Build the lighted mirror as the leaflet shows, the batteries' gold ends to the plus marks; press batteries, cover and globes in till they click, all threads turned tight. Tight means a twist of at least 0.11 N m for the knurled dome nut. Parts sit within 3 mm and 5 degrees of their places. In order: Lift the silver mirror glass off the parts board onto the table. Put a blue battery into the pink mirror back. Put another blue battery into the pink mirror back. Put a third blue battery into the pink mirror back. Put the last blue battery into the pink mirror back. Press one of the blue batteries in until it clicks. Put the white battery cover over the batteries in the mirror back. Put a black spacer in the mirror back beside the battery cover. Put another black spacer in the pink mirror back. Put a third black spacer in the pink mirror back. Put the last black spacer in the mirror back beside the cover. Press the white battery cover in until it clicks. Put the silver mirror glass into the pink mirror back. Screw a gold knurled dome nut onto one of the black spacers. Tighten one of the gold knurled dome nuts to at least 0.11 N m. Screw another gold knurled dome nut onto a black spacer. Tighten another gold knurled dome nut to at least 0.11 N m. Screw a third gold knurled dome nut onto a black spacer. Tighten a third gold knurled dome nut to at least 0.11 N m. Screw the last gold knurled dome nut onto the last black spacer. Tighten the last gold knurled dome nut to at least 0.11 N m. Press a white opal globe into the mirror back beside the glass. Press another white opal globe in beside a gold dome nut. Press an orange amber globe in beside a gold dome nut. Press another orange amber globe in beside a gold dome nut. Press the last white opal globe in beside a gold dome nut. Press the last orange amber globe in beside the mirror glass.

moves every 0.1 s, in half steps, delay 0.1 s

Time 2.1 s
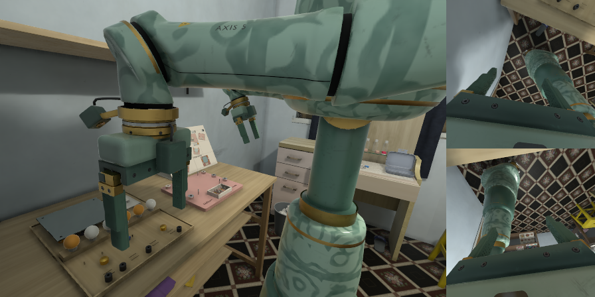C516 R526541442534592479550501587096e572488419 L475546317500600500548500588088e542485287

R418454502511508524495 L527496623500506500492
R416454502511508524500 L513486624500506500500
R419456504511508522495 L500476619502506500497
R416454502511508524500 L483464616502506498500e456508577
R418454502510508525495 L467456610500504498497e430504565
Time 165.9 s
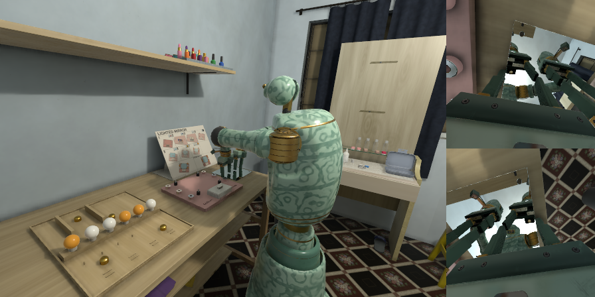C516 R530623582493599491558512580063e600558613 L509623555506599510557488581063e498548480

hold
R492502490 L509504512
R489484486 L506486509
R486462483 L503464505
R485434477 L502434500
R484418473 L503418493
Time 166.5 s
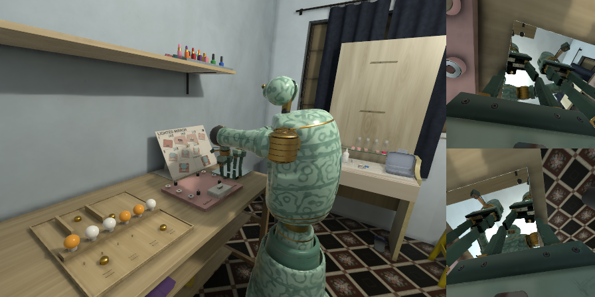C516 R529620582493599490558512580063e600557614 L508620555506599510558488581063e497546479

R476414466 L497414488
R468422458495500503500 L487422480
R456440442 L476438464
R447460428 L467458452
R442478421 L461478443e460482437
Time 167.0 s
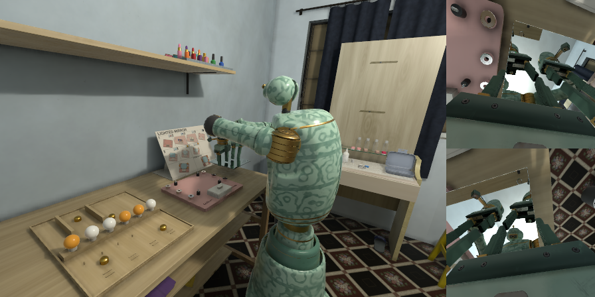C516 R524602575493599490559512580063e591556614 L503601548506599511558487581063e490533471

R439490419 L458490442
R439494417 L458494442
R439494419495500505500 L458494442
R439494419 L458496442
R441494419e417518457 L459496444
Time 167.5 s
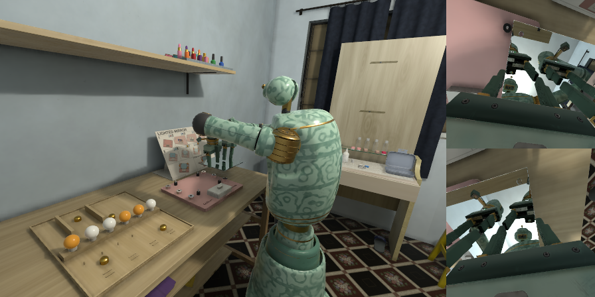C516 R509600558493599490559512580064e567560609 L488599530506599511558487581064e480530453

R441494417 L459496444
R441496417 L459496444
R439494419 L461496443
R439494419 L458494442
R439494417e433510437 L459494444
